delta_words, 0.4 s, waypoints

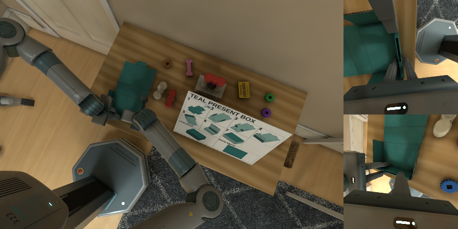R -210 937 118, -41 90 13, 86 43 -26, 0. L -310 987 146, 0 100 0, -30 0 -95, 26. Base. Camera 1009, -1 99 15, 100 1 0

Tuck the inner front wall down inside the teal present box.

R right 2 up 8 near 1 tipnear 1 tipright 1 open 1 L left 1 up 14 tipaway 0 open 3 B500500500
